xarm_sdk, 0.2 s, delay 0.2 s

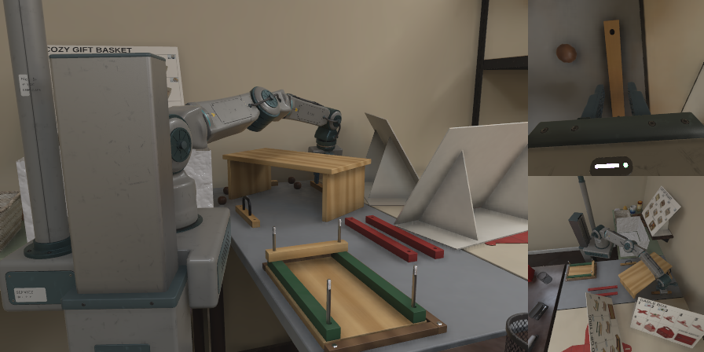R 693 -416 42, 21 5 -98, 24 -97 1, 35. Base. Camera -739 -210 350, 98 0 -20, 0 -100 -2
arm.set_servo_cartesian([692.7, -415.9, 42.3, 179.7, -12.4, 14.2])
arm.set_gripper_position(268)
base.move(0.0, 0.0, 0.0)

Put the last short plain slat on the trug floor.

arm.set_servo_cartesian([694.6, -415.7, 18.5, 179.7, -12.5, 14.2])
